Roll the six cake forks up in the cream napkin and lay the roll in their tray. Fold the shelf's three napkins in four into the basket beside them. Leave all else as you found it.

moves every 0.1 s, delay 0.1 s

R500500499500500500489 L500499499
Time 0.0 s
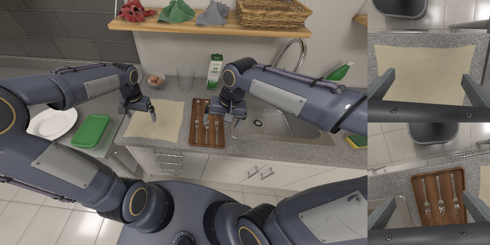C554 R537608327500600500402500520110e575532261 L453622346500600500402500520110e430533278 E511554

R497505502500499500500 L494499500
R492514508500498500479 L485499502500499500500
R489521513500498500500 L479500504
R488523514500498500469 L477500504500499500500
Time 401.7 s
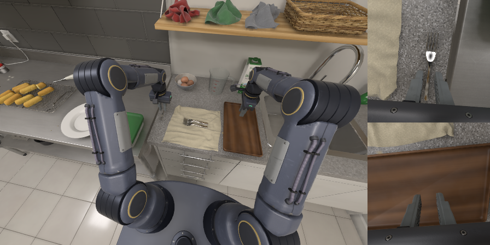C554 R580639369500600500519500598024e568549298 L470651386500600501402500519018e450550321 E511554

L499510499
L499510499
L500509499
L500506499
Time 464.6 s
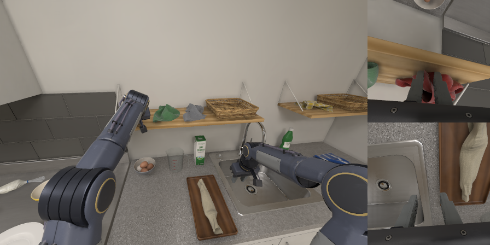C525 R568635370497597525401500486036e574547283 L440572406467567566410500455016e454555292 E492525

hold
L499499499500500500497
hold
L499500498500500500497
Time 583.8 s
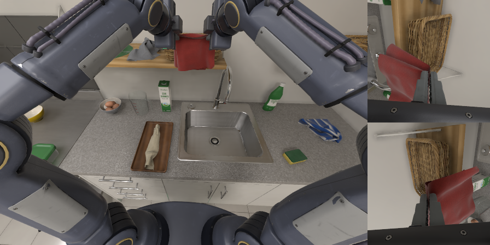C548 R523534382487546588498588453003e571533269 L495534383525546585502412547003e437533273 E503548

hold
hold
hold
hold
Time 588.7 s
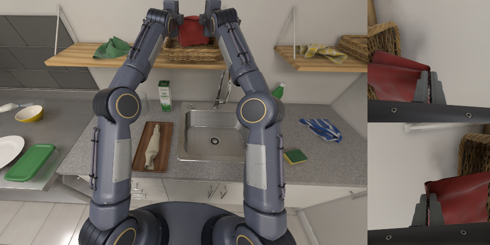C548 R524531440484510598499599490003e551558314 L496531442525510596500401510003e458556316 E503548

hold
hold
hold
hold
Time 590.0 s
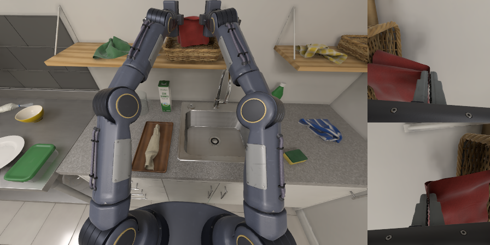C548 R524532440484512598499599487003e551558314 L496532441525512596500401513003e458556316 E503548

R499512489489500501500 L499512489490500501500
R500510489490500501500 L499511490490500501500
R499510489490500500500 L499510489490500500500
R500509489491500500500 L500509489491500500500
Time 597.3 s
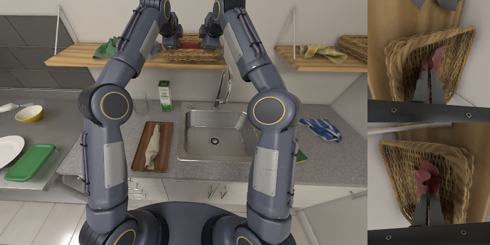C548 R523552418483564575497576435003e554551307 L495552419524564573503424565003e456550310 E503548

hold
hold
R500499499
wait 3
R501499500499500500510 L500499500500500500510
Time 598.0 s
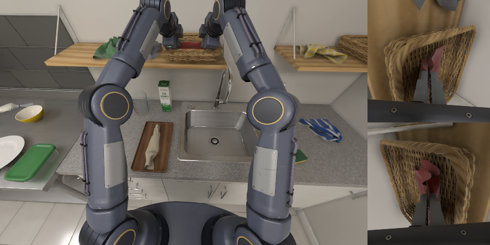C548 R523552418483564575497576435003e553552307 L495552419524564573503424565003e456550310 E503548

R501498501 L500499501
R500499502 L500499502
R500497500501500500517 L500497501500500500517
R500496499 L500496499
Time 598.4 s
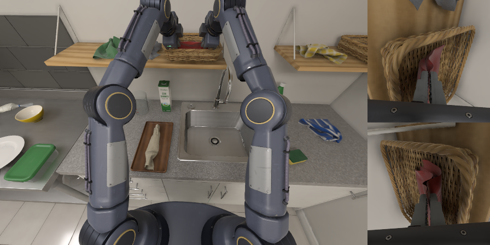C548 R523552419483564575497575434011e551554309 L495552420524564573503424565007e457551311 E503548

R500495498 L500495497500500500506
R499495496 L500494495
R499493493 L500493494
R500491490 L499492491
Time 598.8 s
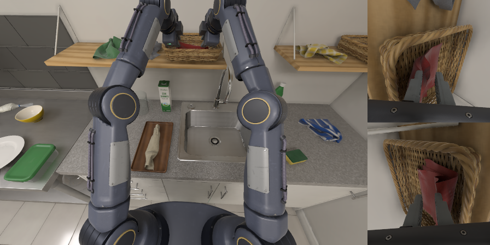C548 R523550418483564575497576435020e549555310 L495550419524564573503425566021e459552312 E503548

R500490488 L499491489
R500490487500500500503 L499489487
R500490488 L499489488
R500489488 L500489488
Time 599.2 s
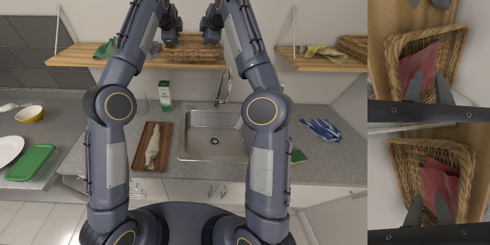C548 R523546414483564575497576435020e550552308 L495546416524564573503424565021e458550310 E503548

R499489488 L500489488
R499488487 L499487487
R499486486 L499487486
R500485486 L499485485
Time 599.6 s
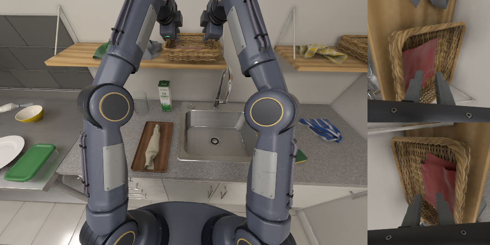C548 R522541410483564575497576435023e550550305 L495541411524564573503424565021e458548307 E503548

R499483485 L500483485
R500481485 L500481486
R500483485 L499480486
R499490490e487506505 L499480485e520510509
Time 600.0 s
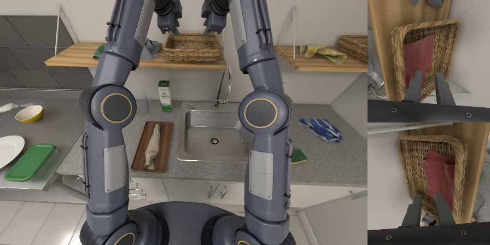C548 R522534405483564575497576435023e547549305 L495534406524564573503424565021e460547306 E503548

R500496495e493504504 L500487488e514508506
Re498503503 Le506504503
L499499498
hold
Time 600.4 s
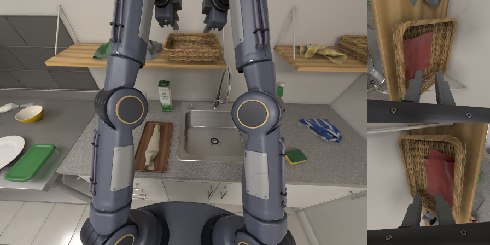C548 R522532403483564575497576435023e543551306 L494530402524564573503424565021e466549308 E503548

L500500498
hold
hold
hold
B499504500
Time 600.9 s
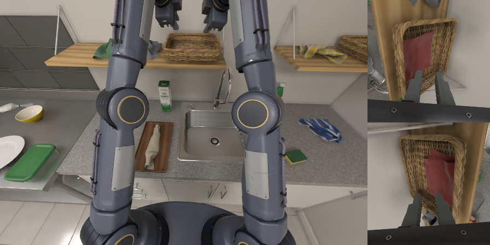C548 R522532403483564575497576435023e543551305 L494530402524564573503424565021e466550309 E503548

B495516500
B491531499
B487543499
B486547500
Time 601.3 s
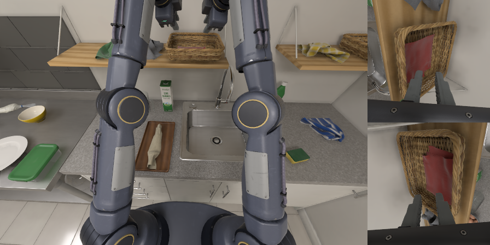C548 R522532403482564575496576435023e541551305 L494530402524564573503425566021e464550308 E503548

B487544500
B490533500
B495517500
B499509500
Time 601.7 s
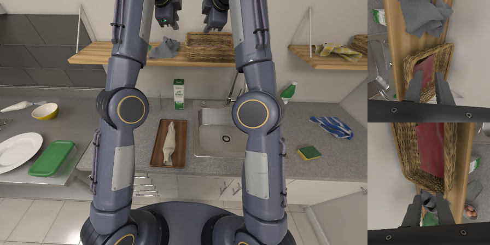C548 R522532403483564575497576435023e545551306 L495529402524564573503424565021e468550309 E503548

B501513500
B500526500
B500539500
B500550500
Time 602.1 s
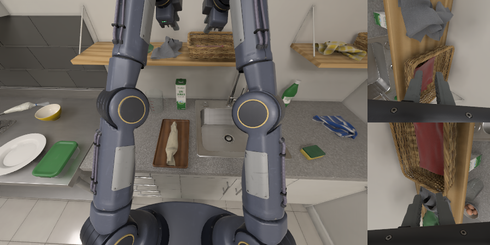C548 R522532403482564575496576435023e541551305 L494530403524564573504425566021e464550308 E503548

B500558500
B500563499
B500565500
B500567500
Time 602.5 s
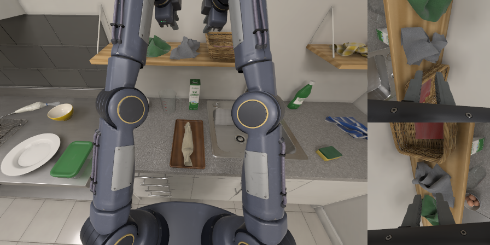C548 R522532403483564575497576435023e543551305 L494530402524564573503424565021e466550309 E503548

B500565500
B500561500
B500552500
B500542500
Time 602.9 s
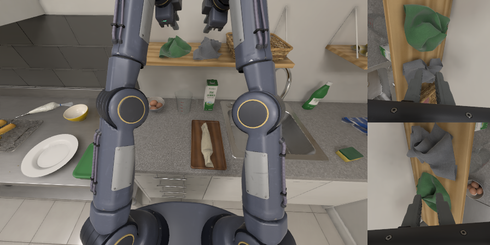C548 R522532403483564575497576435023e544551305 L495530402524564573503424565021e467550309 E503548

B500533500
B500522500
B500510500
hold
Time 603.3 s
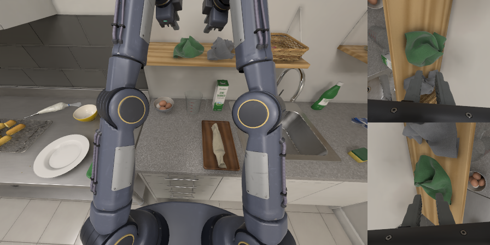C548 R523532403483564575497576435023e545551305 L495530402524564573503424565021e467550309 E503548

hold
hold
hold
hold
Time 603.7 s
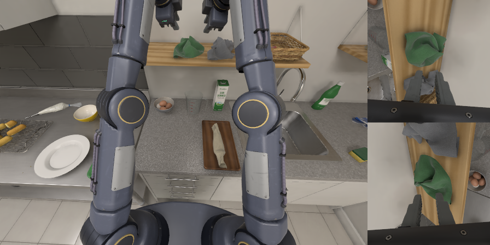C548 R522532403483564575497576435023e543551305 L494530402524564573503424565021e466550309 E503548

hold
hold
R504501496500504503500e520487487 L499501498499497497503e486490491
R506504492499507506500e534479477 L496504497498493494500
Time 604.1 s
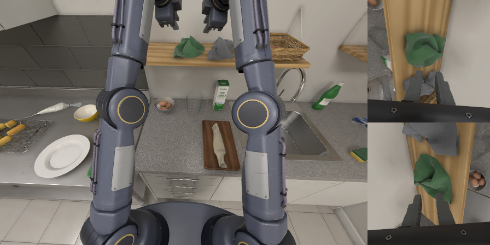C548 R522532403483564575497576435023e543551305 L494530402524564573503424565021e466550309 E503548

R509505488499509508503 L495505494498491493504
R509506489499510509500 L495507495498490492500
R510507490499511510500 L495508498497489491500
R510508490498512510500 L495509498497489490500
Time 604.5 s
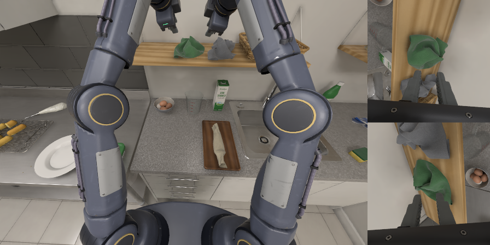C548 R525534400486563576481574435026e556543296 L493532402522564574488427567025e457543301 E503548

R510507491498512510500 L496508498497489490503
R509507491499513511500 L494508498497488490500
R509507492499513511503 L495509498497488490500
R509507493498512510500 L496510498497488490500
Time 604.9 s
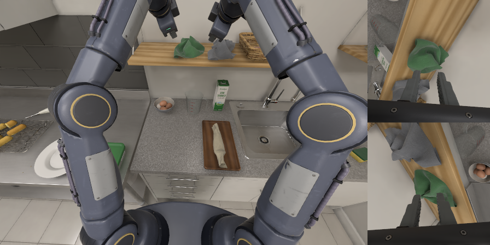C548 R529538397490563577458568439026e562539288 L491536402518565574466433566028e453541298 E503548

R508506494498512510500 L497509498497488490500
R507506495498512510500 L497509499497488490500
R506506496498513511500 L498510499497488490503
R505505497499513512500 L498510500497488489500
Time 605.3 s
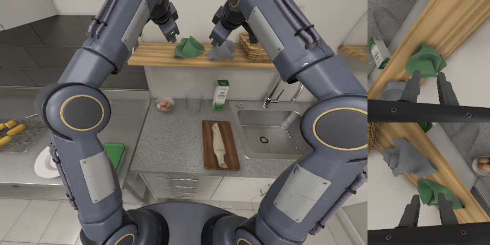C548 R533541395494564577438558447029e564537285 L489540402515565574445443561028e452539295 E503548

R505505498499513512500 L499511501497488488500
R505505498499513513500 L499511503497487487500
R505506498499514514500 L499511505497487487500
R504505498499514513500 L500511507497487488500
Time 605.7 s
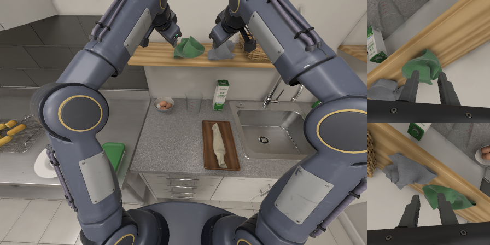C548 R535544395497564576419544460029e564537283 L489545403513566574425457551031e452539295 E503548

R504505498499514513503 L500513509497487488500
R504505499499514513500 L501513511497487487500
R504505500500514513500 L501512512497487487500
R503505500500514513500 L501513513497487487500
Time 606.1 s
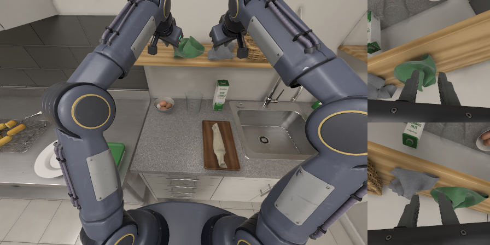C548 R537546394500565576406526478032e564536282 L489551407511568573411475537031e454541297 E503548

R503505500499513514500 L501514514497487488500
R502505501499513514500 L501514514497487488500
R502504501499513512500 L501512514498488489500
R500502500500508507500 L500507508499493493500
